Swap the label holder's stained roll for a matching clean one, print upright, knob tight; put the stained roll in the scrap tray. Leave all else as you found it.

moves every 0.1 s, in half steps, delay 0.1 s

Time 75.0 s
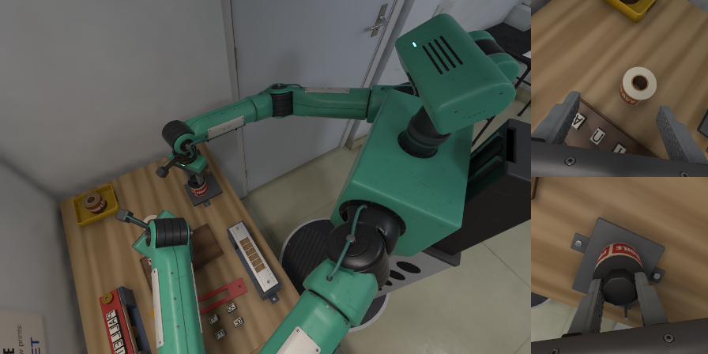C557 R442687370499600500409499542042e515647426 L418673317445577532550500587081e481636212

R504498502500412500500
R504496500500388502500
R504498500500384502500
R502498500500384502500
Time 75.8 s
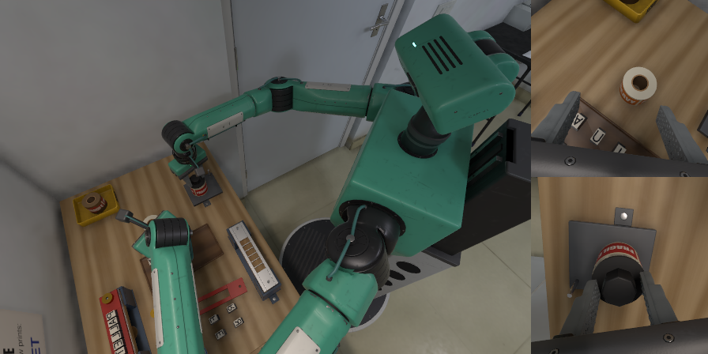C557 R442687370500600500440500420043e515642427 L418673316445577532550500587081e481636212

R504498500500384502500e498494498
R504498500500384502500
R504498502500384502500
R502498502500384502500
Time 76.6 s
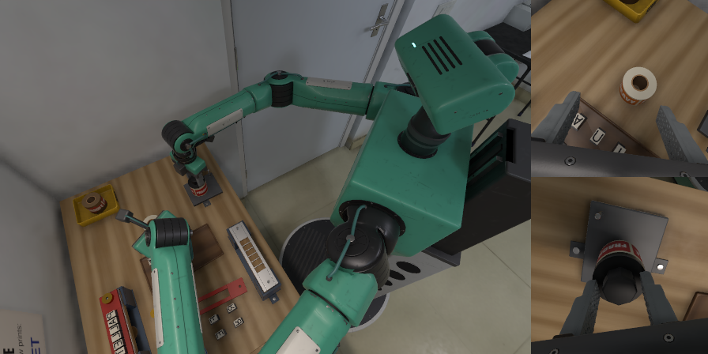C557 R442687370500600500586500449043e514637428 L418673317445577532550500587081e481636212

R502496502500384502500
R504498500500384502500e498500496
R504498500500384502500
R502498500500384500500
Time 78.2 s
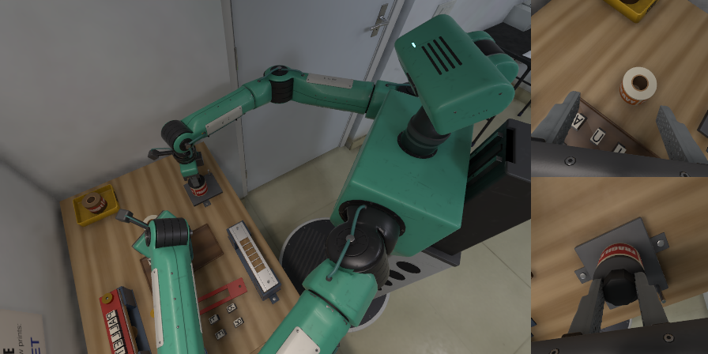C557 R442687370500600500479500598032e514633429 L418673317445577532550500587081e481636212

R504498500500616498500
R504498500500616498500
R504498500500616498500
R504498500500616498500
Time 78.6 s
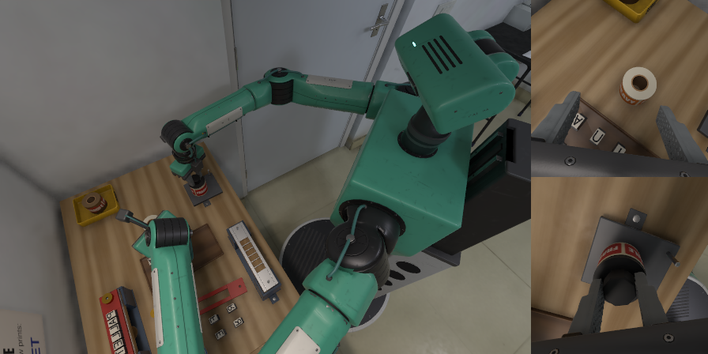C557 R442687370500600500557500582032e514635429 L418673317445577532550500587081e481636212

R502498498500614498500
R502498498500616498500
R502498498500616498500
R502498498500616498500
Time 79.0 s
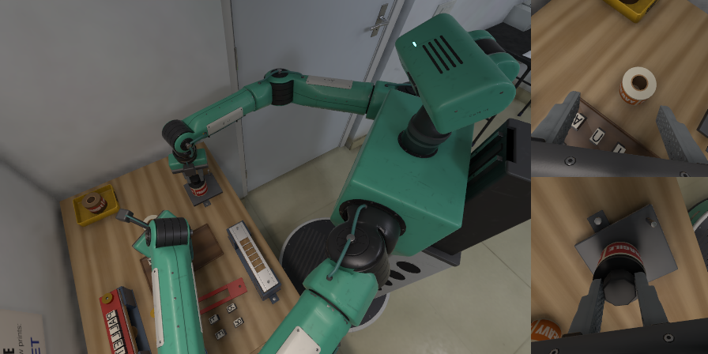C557 R442687370500600500599500513032e515636429 L419673317445577532550500587081e481636212

R502498498500616498500e498514490
R502498498498616498500
R500498498498616498500
R500498498498616498500
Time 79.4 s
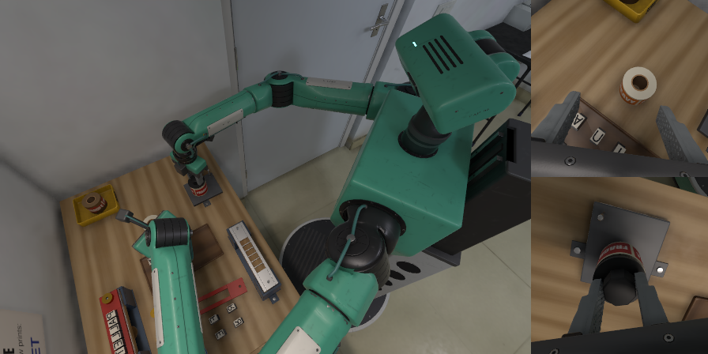C557 R442687370500600501576501435032e515638428 L418673317445577532550500587081e481636212

R500498498498616500500
R500498500498616500500
R500498500498616500500
R500498500498616500500e500516494
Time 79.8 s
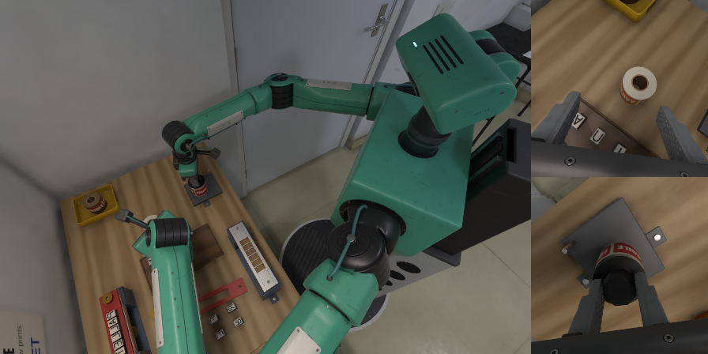C557 R442687370500600501503501400032e514639428 L418673316445577532550500587081e481636212

R500498500498616500500
R500498500498616500500
R500498502500616500500
R500498502500616500500e500516492
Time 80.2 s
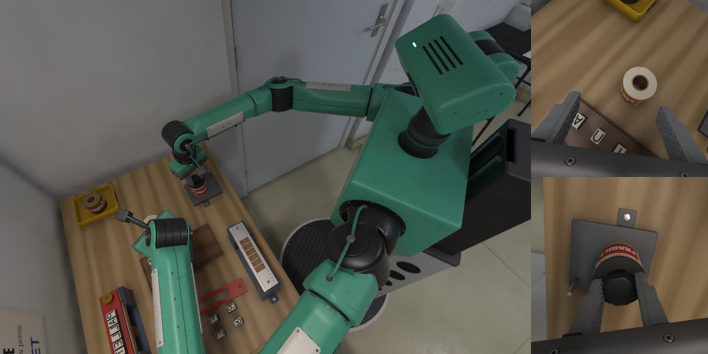C557 R442687369501600500428500431032e515642427 L418673316445577532550500587081e481636212

R500498502500618500500
R500498502500616500500
R502498502500610500500
R502498502500576498500
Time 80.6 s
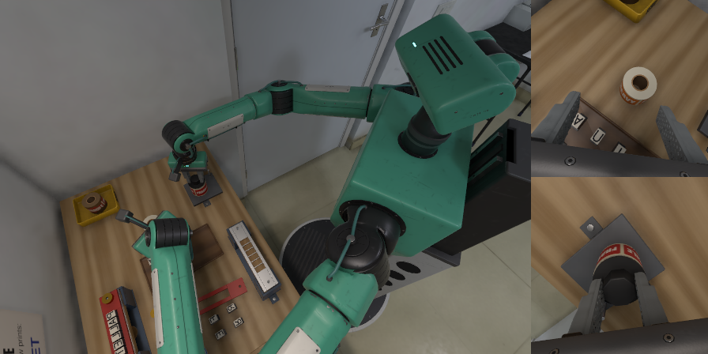C557 R442687369500600499400500507032e515645427 L418673316445577532550500587081e481636212

R502498502500538498500
R502498502500514500500
hold
hold
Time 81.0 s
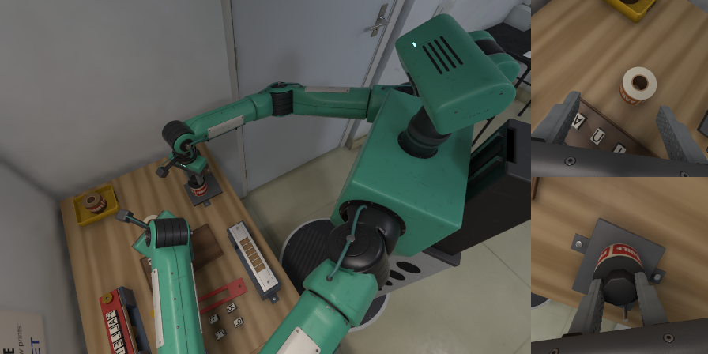C557 R442687369499600500409500542032e515646426 L418673316445577532550500587081e481636212

R502498502500498500511
R502498502500490500500
R504498500500452500500
R504498500500410500500e498496496
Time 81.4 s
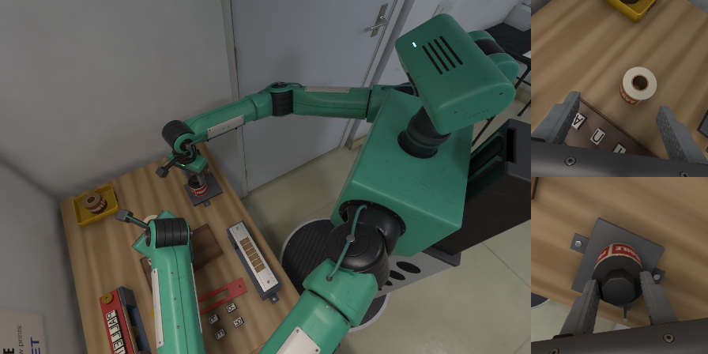C557 R441687370500600500409500540043e515646426 L418673317445577532550500587081e481636212

R504496500500390502500
R502498500500386502500
R502498502500384502500
R502498500500384502500
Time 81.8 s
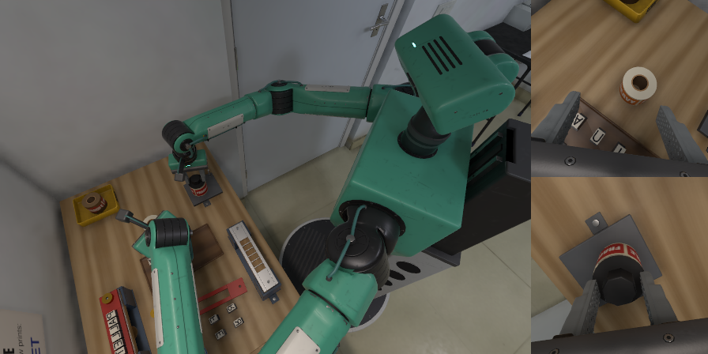C557 R442687370500600500404500471043e515644427 L418673317445577532550500587081e481636212

R504498500500384502500
R504496500500384502500
R502496500500384502500
R502498500500384502500
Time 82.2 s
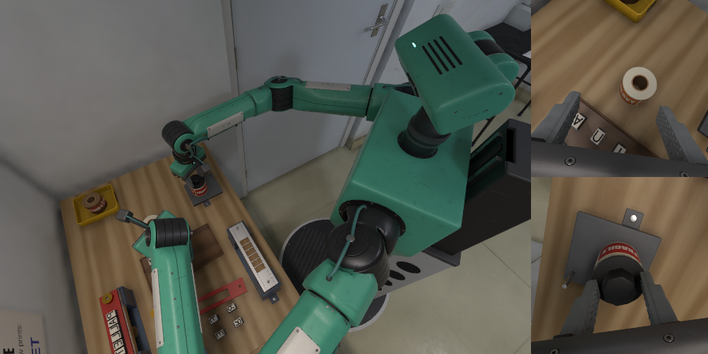C557 R442687370500600500458500409043e515641428 L418673316445577532550500587081e481636212

R502498500500384502500
R504498502500384502500
R504498502500384502500
R502498502500384500500
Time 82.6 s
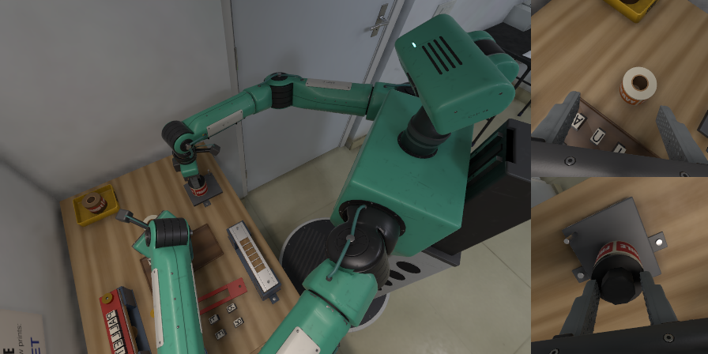C557 R442687369500600500539500408043e515638428 L418673316445577532550500587081e481636212

R502498500500384500500e498496494
R502496500500384502500
R504496500500384502500
R502496502500384502500
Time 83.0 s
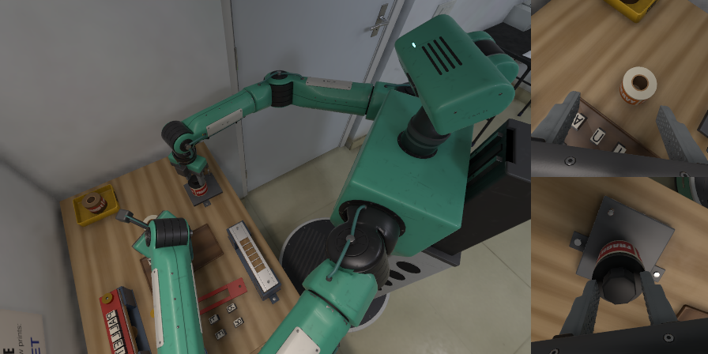C557 R442687369500600500595500468043e514637428 L418673316445577532550500587081e481636212

R502498500500384500500
R502500500500386500500
R504498500500384502500
R504498502498384502500
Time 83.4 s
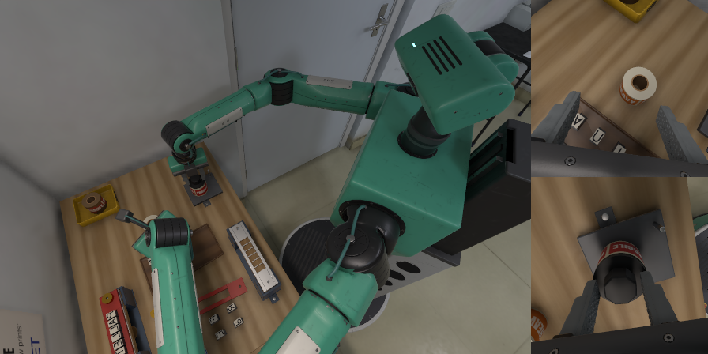C557 R442687369500600500588500548043e514635428 L418673316445577532550500587081e481636212

R504498502500384502500
R502498502500384502500
R502496500500384502500e496504492
R502498500500392500500
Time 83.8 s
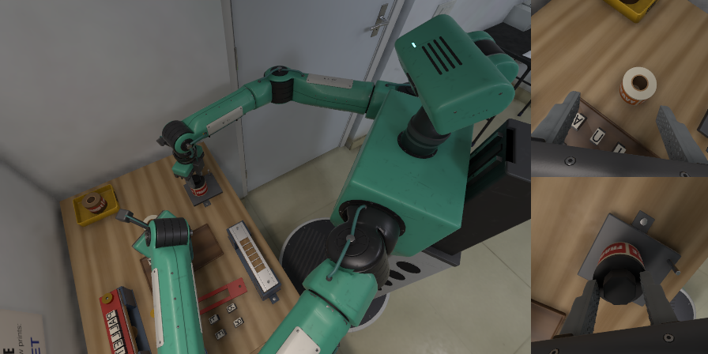C557 R442687370500600500523500597043e514633429 L418673317445577532550500587081e481636212

R504498500500424500500
R504498500500462500478
hold
R502498500500506500500
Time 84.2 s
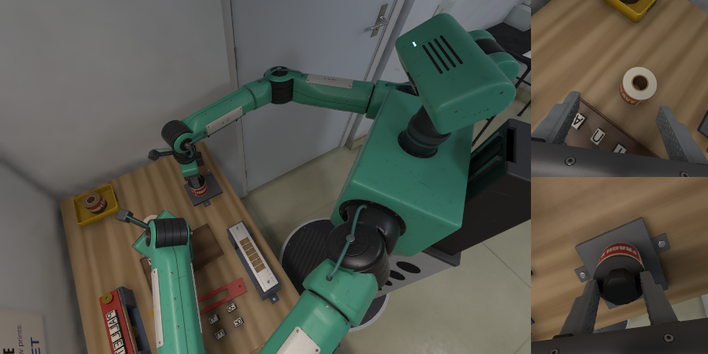C557 R442687370500600500468501595042e514634429 L418673316445577532550500587081e481636212

R502498500500546500500
R502498500500588500500
R502498500500612500500
R502498500500616498500
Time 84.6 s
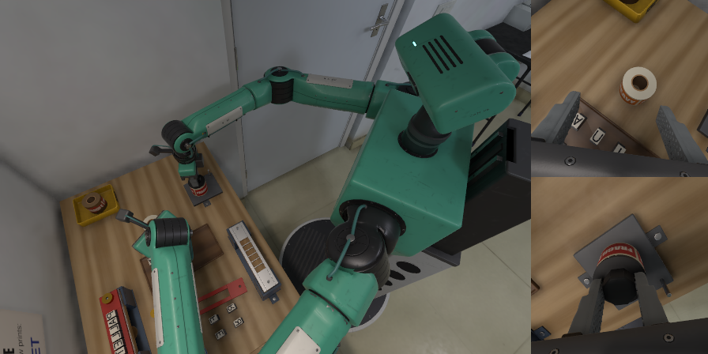C557 R442687370500600500498500600032e514634429 L418673317445577532550500587081e481636212

R502498500500616498500
R502498500500616498500
R502498500500616498500
R502498500500616498500e498514492
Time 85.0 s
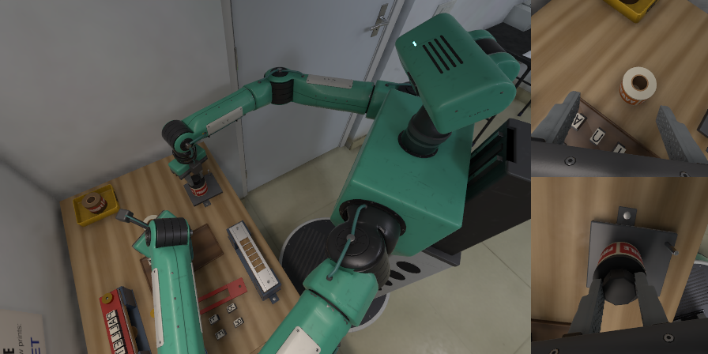C557 R442687370500600499573501569032e514635429 L418673317445577532550500587081e481636212

R502498500500616498500
R502498500500616498500
R502498498500616498500
R502498498500616496500
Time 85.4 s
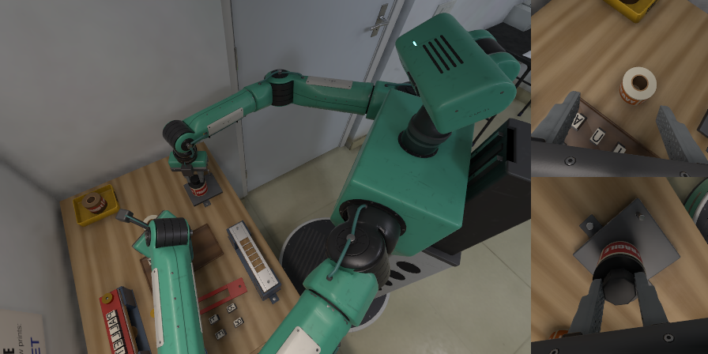C557 R442687370499600500598501482032e515637429 L418673317445577532550500587081e481635212

R502498498498616496500
R502498498498616498500
R502498500498616498500
R502498500498616498500
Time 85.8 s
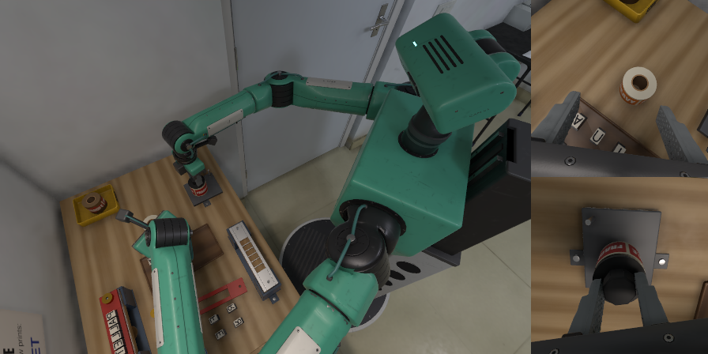C557 R442687370500600501561501421032e514638428 L418673316445577532550500587081e481636212

R502498500498616500500e498520492
R502498500498616500500
R502498500498618500500
R502498500498618500500
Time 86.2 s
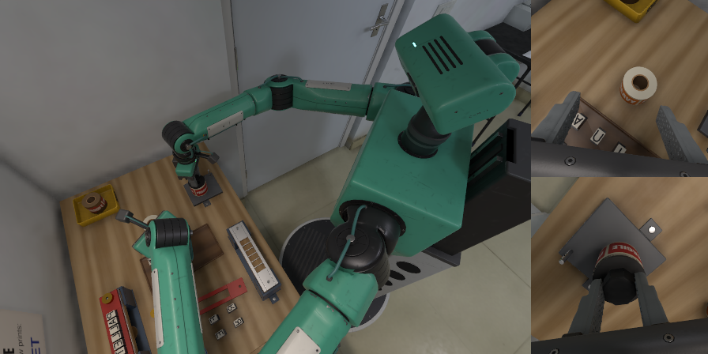C557 R442687370500600500472500404032e515641428 L418673316445577532550500587081e481636212

R502498500498616500500
R502498500498616500500
R502498500500616498500
R502498500500616498500
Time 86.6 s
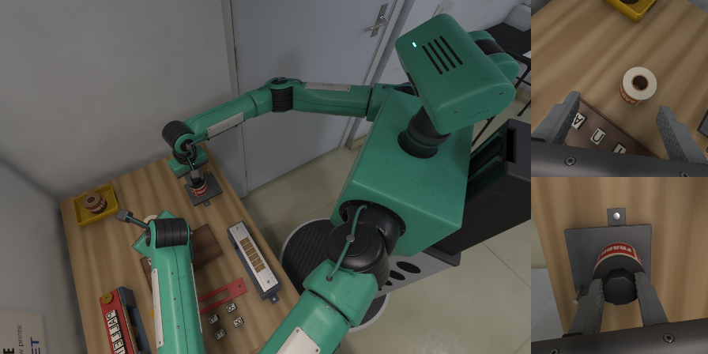C557 R442687370500600500415500447032e515643427 L418673316445577532550500587081e481636212

R502498500500616500500
R502498500500610498500e500518488
R502498500500576498500
R502498500500538500500
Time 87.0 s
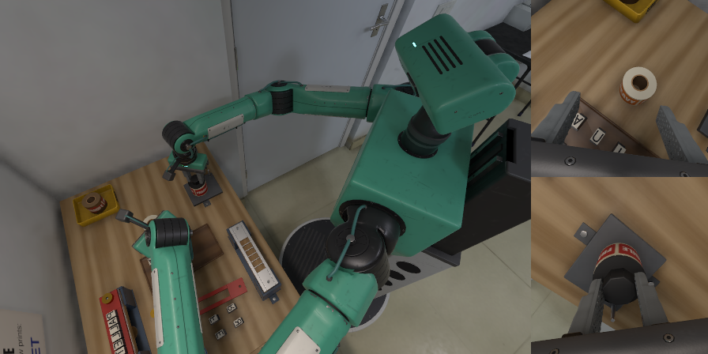C557 R442687370500600500404500526032e515646426 L418673317445577532550500587081e481636212

hold
R502498500498504500500
hold
hold
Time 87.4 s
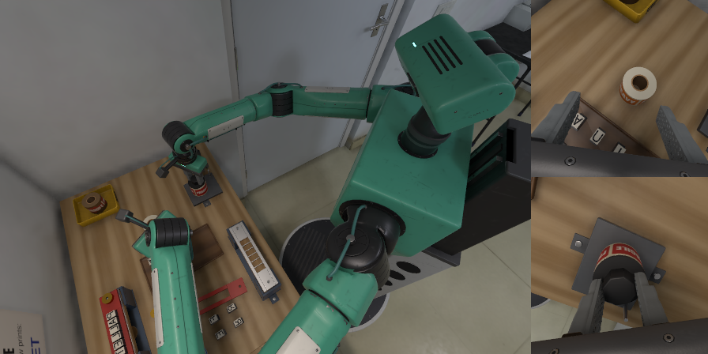C557 R442687370500600500410500543032e515646426 L418673317445577532550500587081e481636212

R502498500500498500511
R502498500500490500500
R504498500500452500500
R504498502498410500500
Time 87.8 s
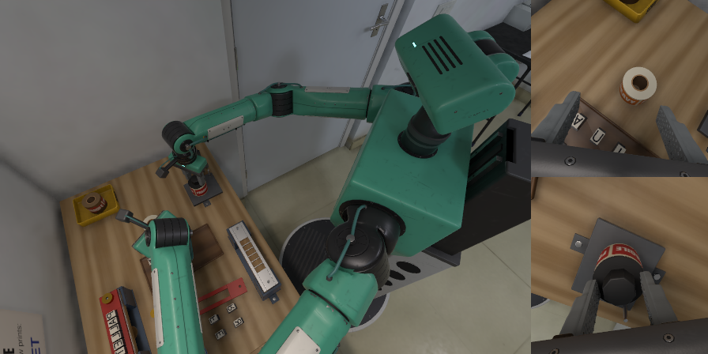C557 R442687369500600500407500537043e515646426 L418673316445577532550500587081e481636212

R504498502498388500500
R502498502500386502500
R502498500500384502500
R504498500500384502500
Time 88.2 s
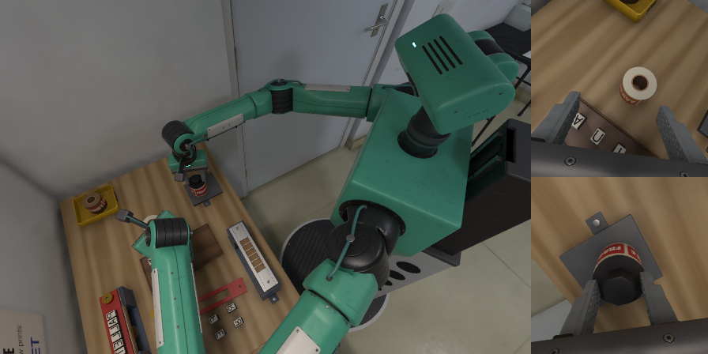C557 R442687370500600500404500471043e515643427 L418673317445577532550500587081e481636212

R504498500500384502500
R502496500500384502500
R502498500500384502500e498496496
R502498500500384502500
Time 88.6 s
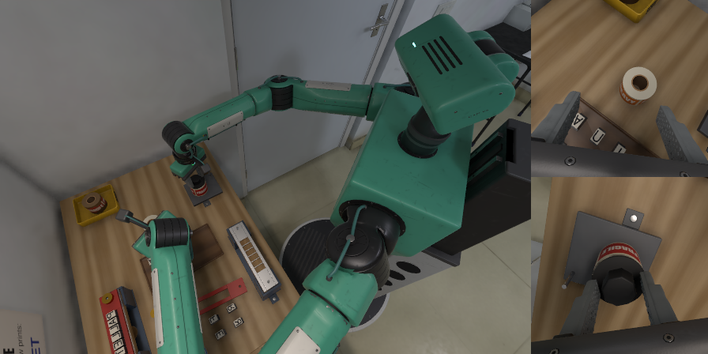C557 R442687370500600500458500409043e515640428 L418673317445577532550500587081e481636212

R504498502500384502500
R504496502500384502500
R504498500500384500500
R502498500500384500500
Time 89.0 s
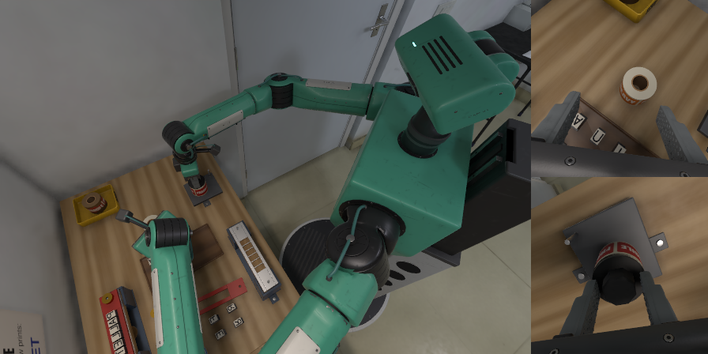C557 R442687370500600500539500408043e515639428 L418673316445577532550500587081e481636212

R502498500500384502500
R502498502498384502500
R502496502498384502500
R502496502500384502500
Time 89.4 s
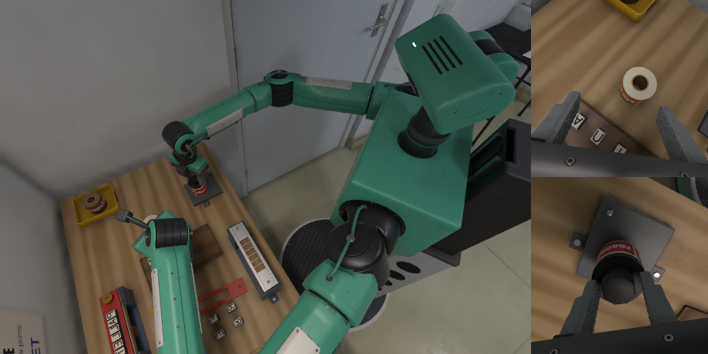C557 R442687369500600500595500467043e514636429 L418673316445577532550500587081e481636212

R504498500500384502500
R504498500500384500500
R502498500500384500500e498502492
R502498500500384502500
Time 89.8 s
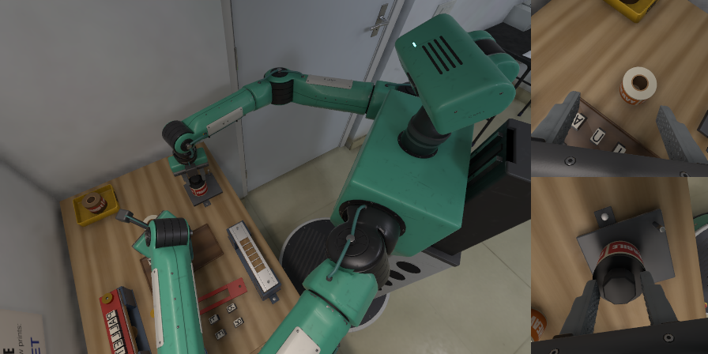C557 R442687370500600500587500548043e514635429 L418673316445577532550500587081e481636212

R504498500500384502500
R504498502500384502500
R502498502500384502500
R502498500500392502500
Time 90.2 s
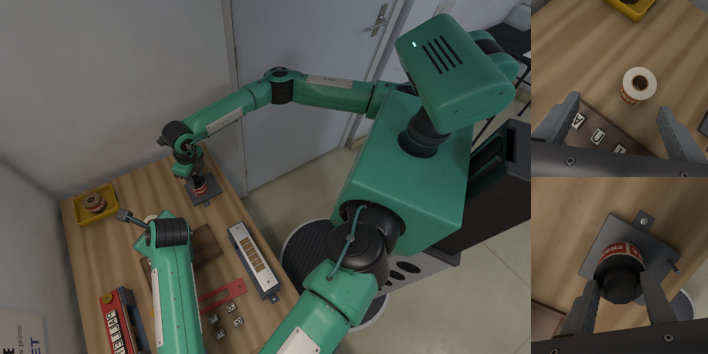C557 R442687370500600500523500597043e514634429 L418673316445577532550500587081e481636212

R502498500500424502500
R504498500500462500478
R502496502500488500500
R502496502500506500500
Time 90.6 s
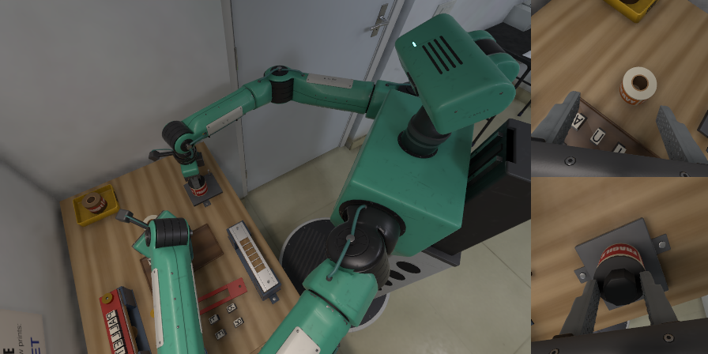C557 R442688370500600500468500595036e514633429 L418673316445577532550500587081e481636212

R502496500500548500500
R502496500500590500500
R502496500500610500500
R502496500500614498500e500512494
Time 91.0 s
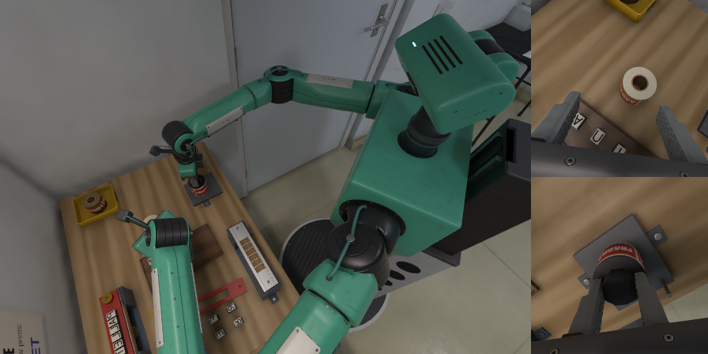C557 R442688370500600500498500600032e514633429 L418673317445577532550500587081e481636212

R502496500500616498500
R502496500500616498500
R502496500500616500500
R502496500500616498500
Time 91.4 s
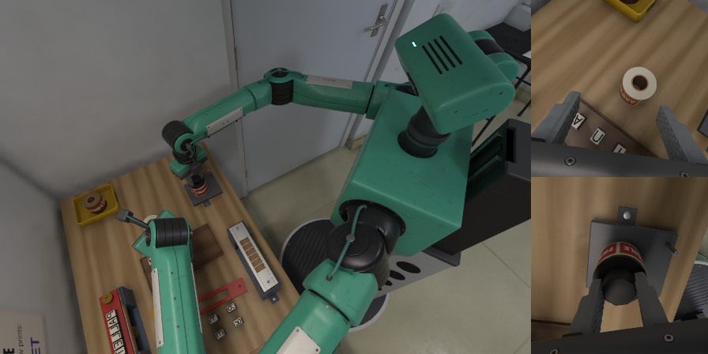C557 R442688370500600499572500569032e514635429 L418673317445577532550500587081e481636212

R502496500500616498500
R502496500502618498500
R502496500500616498500
R502498500500616498500e498516490
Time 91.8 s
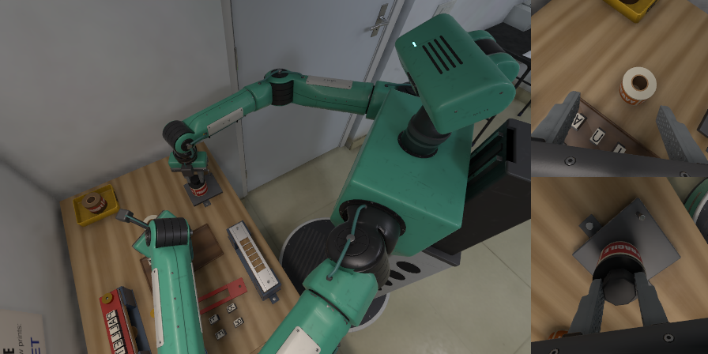C557 R442688370499600500600501492032e515636429 L418673317445577532550500587081e481636212

R502498500498616498500
R502498500498616498500
R502498500498616498500
R502498500498616498500
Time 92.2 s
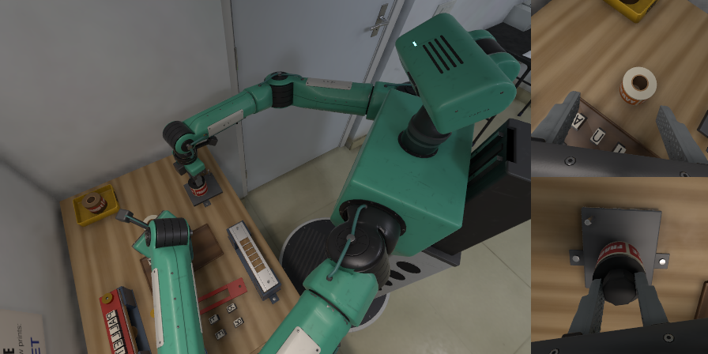C557 R442688370499600500553501415032e515639428 L418673316445577532550500587081e481636212

R502498500498616498500
R502498500498616498500
R502498500498616498500
R502498500498616500500
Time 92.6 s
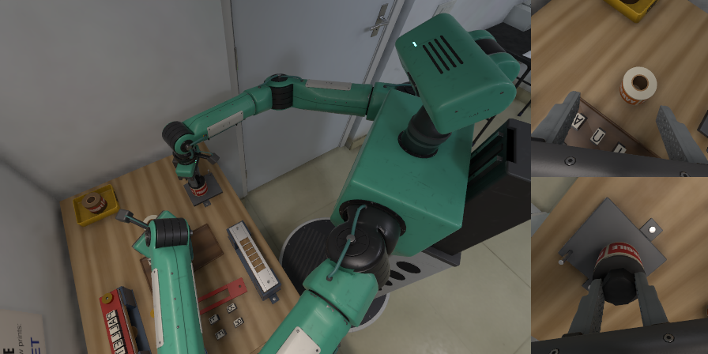C557 R442688370500600501482501402032e515640428 L418673316445577532550500587081e481636212

R502498500498616500500
R502498500498616500500e500522492
R502498500500616500500
R502498500500616500500
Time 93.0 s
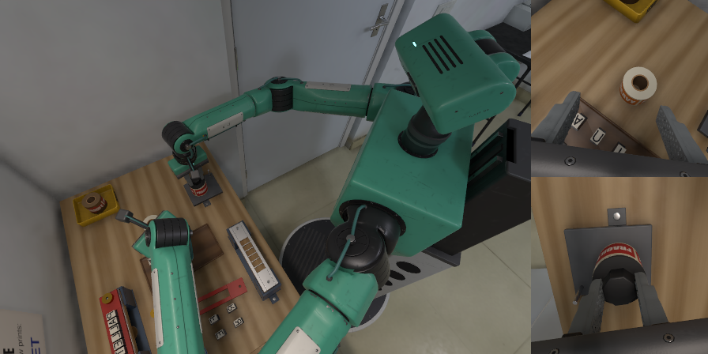C557 R442688370500600500415500447032e515643427 L418673316445577532550500587081e481636212

R502498500500616500500
R502498500500610498500
R502498500500576500500
R502498500500538500500
